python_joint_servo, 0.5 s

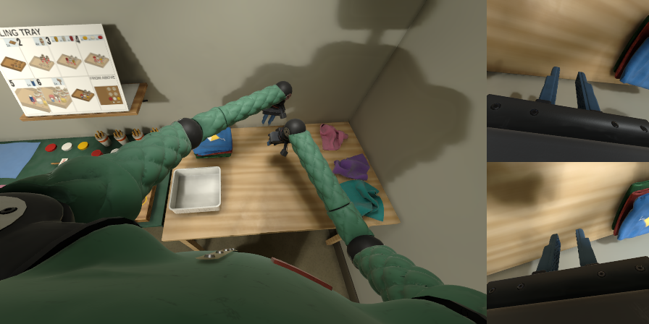R joints 22 14 -36 97 32 -79 15, 765 7 918, 28 38 -88, -43 87 24, 26. L joints 54 11 -62 61 40 -99 61, 910 60 920, -4 27 -96, -34 90 26, 26. Torso joints 932. Base. Camera 139 6 1678, 53 13 -84, 23 -97 -1
right.servo_j([0.391, 0.252, -0.629, 1.690, 0.559, -1.371, 0.268])
right.gripper.move(0.026)
left.servo_j([0.935, 0.200, -1.081, 1.061, 0.695, -1.723, 1.068])
left.gripper.move(0.026)
torso.move(0.932)
base.move(0.000, 0.000, 0.000)

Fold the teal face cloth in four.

right.servo_j([0.390, 0.251, -0.631, 1.694, 0.556, -1.372, 0.271])
left.servo_j([0.933, 0.206, -1.080, 1.070, 0.696, -1.725, 1.071])
base.move(0.006, -0.017, 0.000)
